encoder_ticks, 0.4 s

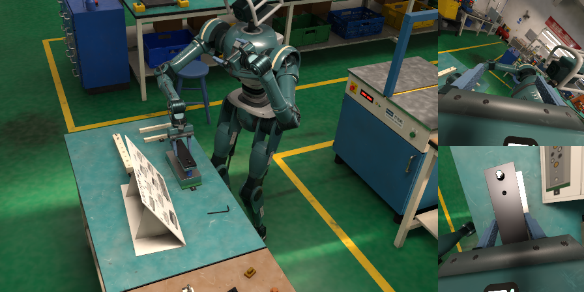R joints 62 14 -77 80 64 -72 -4, 501 37 112, 13 29 -95, 92 -40 0, 56. L joints 65 39 -10 98 -44 87 -2, 375 162 608, -20 -97 -11, -90 14 41, 110. Torso joints 477. Base. Camera 1634 1284 1367, -60 -54 -59, -69 72 4
2759,2202,1172,2958,2772,1223,2006,56,2793,2492,1929,3165,1550,3043,2027,110,477,0,0,2048

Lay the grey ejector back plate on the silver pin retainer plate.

2760,2205,1174,2968,2773,1219,2011,46,2793,2493,1930,3167,1551,3042,2028,110,477,0,0,2048
